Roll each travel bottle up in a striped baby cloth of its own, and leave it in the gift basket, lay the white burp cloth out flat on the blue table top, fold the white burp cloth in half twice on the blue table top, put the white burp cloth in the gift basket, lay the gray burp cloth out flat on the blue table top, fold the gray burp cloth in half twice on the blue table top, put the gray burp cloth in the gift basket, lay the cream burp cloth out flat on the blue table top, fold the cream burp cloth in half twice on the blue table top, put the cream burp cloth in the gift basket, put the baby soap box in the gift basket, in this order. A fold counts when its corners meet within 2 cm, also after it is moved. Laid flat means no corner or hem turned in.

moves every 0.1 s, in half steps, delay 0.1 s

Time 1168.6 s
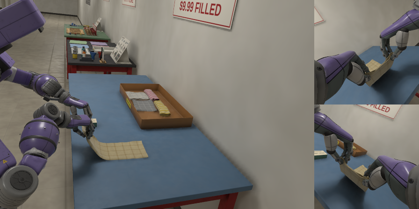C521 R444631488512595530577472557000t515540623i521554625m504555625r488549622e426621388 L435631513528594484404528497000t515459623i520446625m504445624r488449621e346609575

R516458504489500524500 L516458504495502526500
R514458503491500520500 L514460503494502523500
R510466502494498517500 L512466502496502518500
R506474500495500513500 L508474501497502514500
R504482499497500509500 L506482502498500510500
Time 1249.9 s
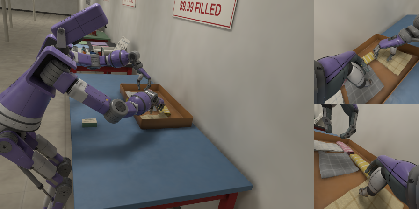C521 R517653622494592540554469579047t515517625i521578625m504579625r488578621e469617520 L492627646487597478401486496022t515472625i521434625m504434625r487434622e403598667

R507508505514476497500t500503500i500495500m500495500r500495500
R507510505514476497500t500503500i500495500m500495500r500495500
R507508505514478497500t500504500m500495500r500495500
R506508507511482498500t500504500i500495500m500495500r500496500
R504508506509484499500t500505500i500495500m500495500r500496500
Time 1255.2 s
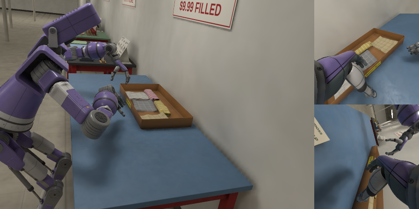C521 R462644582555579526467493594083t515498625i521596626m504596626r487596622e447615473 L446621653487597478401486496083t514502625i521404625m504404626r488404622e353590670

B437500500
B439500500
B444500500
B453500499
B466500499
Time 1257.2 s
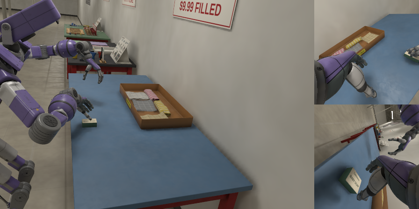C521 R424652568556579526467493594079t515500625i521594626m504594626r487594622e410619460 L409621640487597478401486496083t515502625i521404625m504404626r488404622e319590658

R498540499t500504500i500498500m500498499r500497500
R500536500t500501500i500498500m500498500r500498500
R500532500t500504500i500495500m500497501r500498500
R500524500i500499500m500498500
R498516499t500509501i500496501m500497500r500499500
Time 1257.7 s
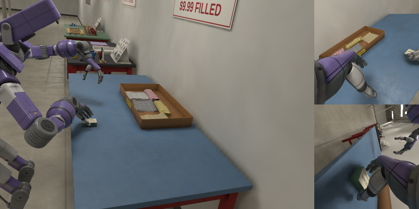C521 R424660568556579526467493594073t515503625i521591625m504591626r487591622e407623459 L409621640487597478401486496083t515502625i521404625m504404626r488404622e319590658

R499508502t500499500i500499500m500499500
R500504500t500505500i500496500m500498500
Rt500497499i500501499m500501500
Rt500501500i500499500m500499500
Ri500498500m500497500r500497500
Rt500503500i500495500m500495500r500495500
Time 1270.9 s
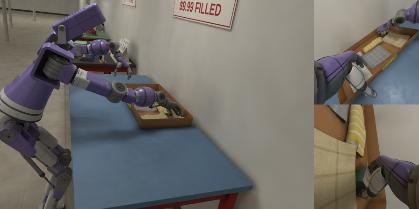C521 R555661617559579481539493592066t515505624i520586626m504586626r487584622e462607558 L451621683487597478401486496083t515502625i521404625m504404626r488404622e362590702

hold
Rr501502500
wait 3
R500492500
R498484499
R498474499
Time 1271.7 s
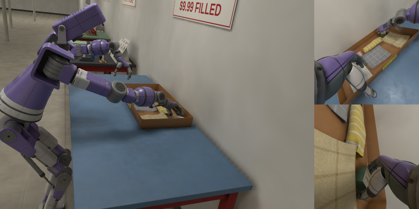C521 R555659617559579482538493592071t515504624i520590626m504589625r488590622e463607557 L451621683487597478401486496083t515502625i521404625m504404626r488404622e362590702

R499466497m500501500r500501500
R494456498
R491452497501502503500t500499500i501501500m500502500r500502500
R481454495504504506500
R475456493505506510500t500498500i500502500r500502500
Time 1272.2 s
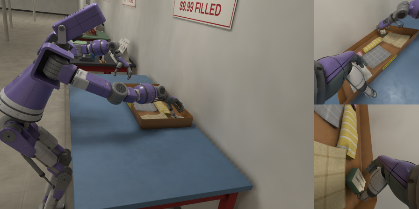C521 R554649616558579481539493592072t515503624i521590626m504591625r488591622e465606549 L451621683487597478401486496083t515502625i521404625m504404626r488404622e362590702

R467462492506508513500m500501500
R464464493507510515500t500498500i500502500m500502500
R460470494508512518500r500501500
R460470494508512518500
R460474494508512518500t500499500i500501500r500501500
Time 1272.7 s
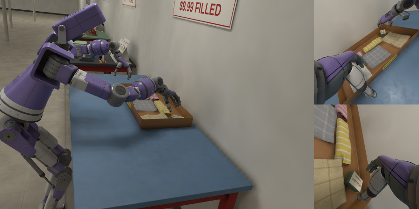C521 R544640615546587483548492587077t515501624i521592626m504593625r488593622e466606542 L451621683487597478401486496083t515502625i521404625m504404626r488404622e362590702

R460474494510512521500t500499500m500501500r500501500
R457476495511512521500
R459476496510512521500t500499500i500501500r500501500
R461480496510514521500e504494489
R461480496510514521500t500499500m500501500r500501500
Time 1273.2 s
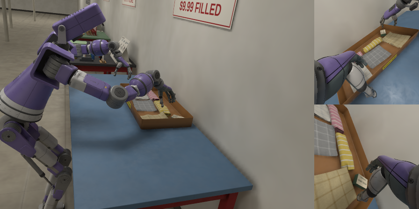C521 R532634613528595487558494581079t515500624i521594626m504594625r488594622e467606538 L451621683487597478401486496083t515502625i521404625m504404626r488404622e362590702

R461482496510514521500
R465484498510512521500i500501500r500501500
R465488498511512523500
R465488498510514521500t500499500
R465490498510514521500
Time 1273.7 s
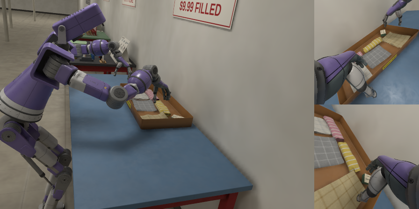C521 R521630613508600494569499573081t515499624i521595626m504595625r488595622e467607536 L451621683487597478401486496083t515502625i521404625m504404626r488404622e362590702

R466492500510514521500i500501500m500501500r500501500
R466494500510512521500
R466494500510512521500
R471498498508512518500
R477500500507510515500
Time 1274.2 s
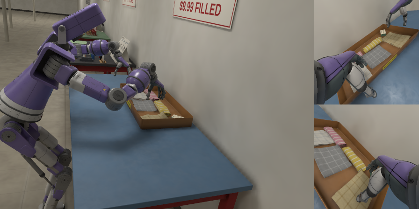C521 R511628613489599503576506564083t515498624i521596626m504595625r488596622e466609535 L451621683487597478401486496083t515502625i521404625m504404626r488404622e362590702

R483500500506508513500
R487498500505506508500
R494500500
hold
R499500502
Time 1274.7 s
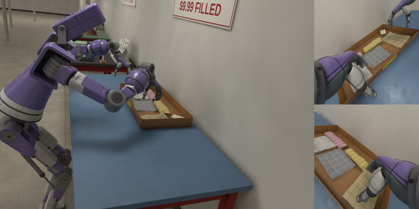C521 R508628613482598508579510560083t515498624i521596626m504595625r488596622e465611535 L451621683487597478401486496083t515502625i521404625m504404626r488404622e362590702

hold
hold
hold
R496500492 L496500501
R492500482 L491500501
R485498471 L487502502
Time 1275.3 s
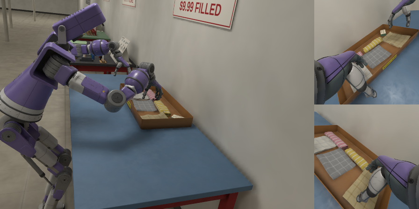C521 R507628612482598508579510560083t515498624i521596626m504595625r488596622e465611533 L451621684487597478401486496083t515502625i521404625m504404626r488404622e361590702

R480496461 L484502503
R477498453499500502500 L480502503
R473498445 L475502504
R472496443 L473502505
R470496442 L475502506
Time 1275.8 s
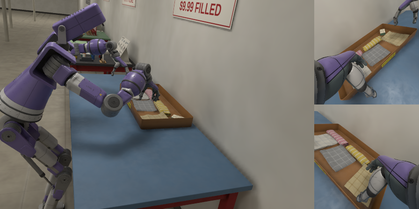C521 R500627599482598508579510560083t515498624i521596626m504595625r488596622e462614521 L445622684487597478401486496083t515502625i521404625m504404626r488404622e354587702

R472496443 L475502506
R472496443 L475502504
R472496443 L475502504
R470496442e478494439 L473504505
R471496445 L473502505
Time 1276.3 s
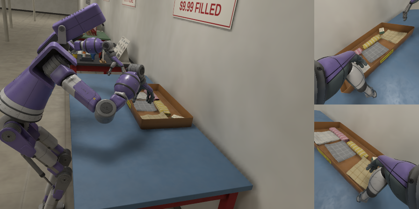C521 R494626585482598508579510560083t515498624i521596626m504595625r488596622e457615506 L439622686488597478401486496083t515502625i521404625m504404626r488404622e346582701

R472496443 L473502505
R472498443 L475504506
R472496443 L475504506
R472496443 L475504506
R471496445 L475502504
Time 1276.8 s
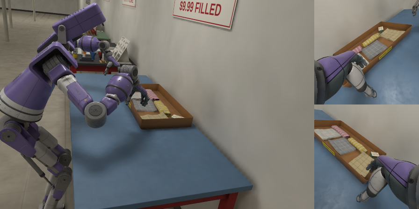C521 R486625570482598508579510560083t515498624i521596626m504595625r488596622e449613491 L432623687487597478401486496083t515502625i521404625m504404626r488404622e339575700

R474496450 L477502504
R477498458 L480502503
R484498469 L484502503
R489498477 L490502503
L495500502
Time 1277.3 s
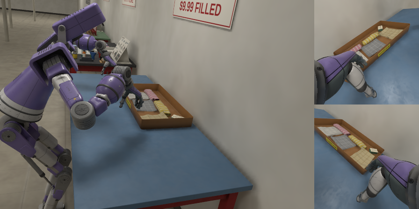C521 R480624559482598508579510560083t515498624i521596626m504595625r488596622e441608480 L427624688487597478401486496083t515502625i521404625m504404626r488404622e334570698

R497500497
hold
hold
hold
hold
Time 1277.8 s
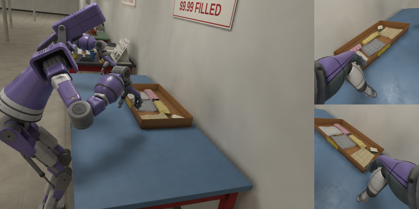C521 R480624558481598508579510560083t515498624i521596626m504595625r488596622e440608479 L426624688487597478401486496083t515502625i521404625m504404626r488404622e334570698

hold
hold
hold
hold
hold
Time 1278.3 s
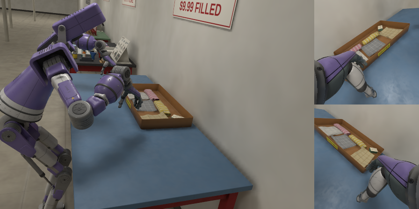C521 R480624558481598508579510560083t515498624i521596626m504595625r488596622e441608479 L426624688487597478401486496083t515502625i521404625m504404626r488404622e334570698

done
